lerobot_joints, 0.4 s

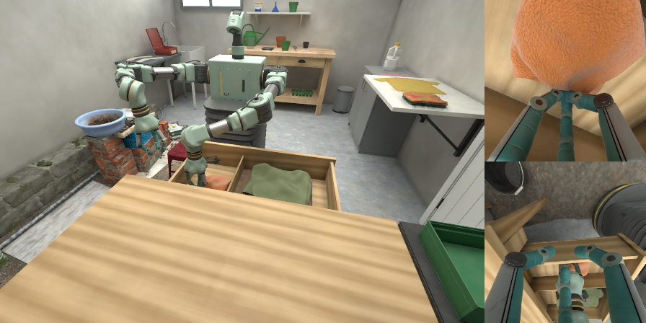R joints 100 38 -97 83 -106 100 49, 567 -204 884, 0 17 -98, -82 56 10, 36, tips 0 -26 147, 22 13 147, -23 13 146. L joints 85 0 -104 62 -116 88 102, 572 -39 723, 5 0 -100, 43 90 2, 0, tips 0 8 143, 4 0 147, -5 0 146. Torso joints 243. Base. Camera 1236 319 1358, -80 -19 -57, -24 97 1
{"right_j1.pos": 99.7, "right_j2.pos": 38.0, "right_j3.pos": -96.9, "right_j4.pos": 83.1, "right_j5.pos": -106.0, "right_j6.pos": 99.6, "right_j7.pos": 48.7, "right_grip.pos": 25, "right_thumb_x.pos": 0.0, "right_thumb_y.pos": -26.4, "right_thumb_z.pos": 146.9, "right_index_x.pos": 22.2, "right_index_y.pos": 12.5, "right_index_z.pos": 146.6, "right_middle_x.pos": -22.5, "right_middle_y.pos": 13.3, "right_middle_z.pos": 146.2, "left_j1.pos": 85.3, "left_j2.pos": 0.1, "left_j3.pos": -104.1, "left_j4.pos": 62.1, "left_j5.pos": -115.9, "left_j6.pos": 87.7, "left_j7.pos": 102.1, "left_grip.pos": 0, "left_thumb_x.pos": 0.0, "left_thumb_y.pos": 8.1, "left_thumb_z.pos": 142.9, "left_index_x.pos": 4.2, "left_index_y.pos": 0.1, "left_index_z.pos": 147.1, "left_middle_x.pos": -5.3, "left_middle_y.pos": 0.2, "left_middle_z.pos": 146.4, "t1.pos": 243.0, "forward.pos": 0.0, "left.pos": 0.0, "turn_left.pos": 0.0}

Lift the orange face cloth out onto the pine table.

{"right_j1.pos": 99.7, "right_j2.pos": 38.0, "right_j3.pos": -96.9, "right_j4.pos": 83.2, "right_j5.pos": -106.1, "right_j6.pos": 99.5, "right_j7.pos": 48.7, "right_grip.pos": 26, "right_thumb_x.pos": 0.0, "right_thumb_y.pos": -26.4, "right_thumb_z.pos": 146.9, "right_index_x.pos": 22.6, "right_index_y.pos": 12.6, "right_index_z.pos": 146.7, "right_middle_x.pos": -22.8, "right_middle_y.pos": 13.5, "right_middle_z.pos": 146.3, "left_j1.pos": 87.7, "left_j2.pos": 1.1, "left_j3.pos": -103.9, "left_j4.pos": 63.3, "left_j5.pos": -114.1, "left_j6.pos": 89.4, "left_j7.pos": 97.0, "left_grip.pos": 32, "left_thumb_x.pos": 0.0, "left_thumb_y.pos": -15.5, "left_thumb_z.pos": 125.8, "left_index_x.pos": -33.7, "left_index_y.pos": 19.3, "left_index_z.pos": 107.1, "left_middle_x.pos": 32.3, "left_middle_y.pos": 18.6, "left_middle_z.pos": 107.5, "t1.pos": 243.1, "forward.pos": 0.0, "left.pos": 0.0, "turn_left.pos": 0.0}
